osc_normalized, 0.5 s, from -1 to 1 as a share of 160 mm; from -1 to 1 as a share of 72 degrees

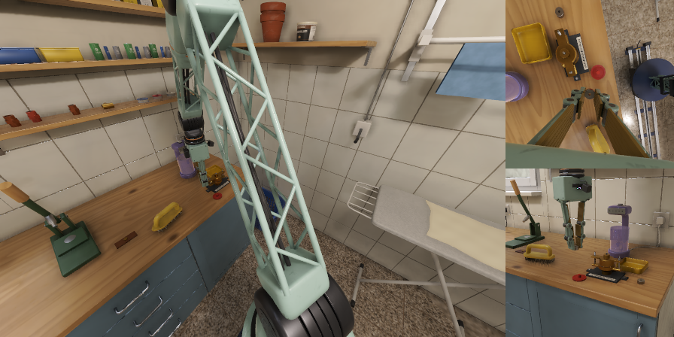R 685 -239 128, 1 0 -100, -93 36 -1, 23. Base. Camera 35 142 713, 51 -63 -58, -78 -63 0

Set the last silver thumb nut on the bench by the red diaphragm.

[-0.128, 0.193, -0.214, 0.001, 0.005, -0.559, 1.00, 0.000, 0.000, 0.000]
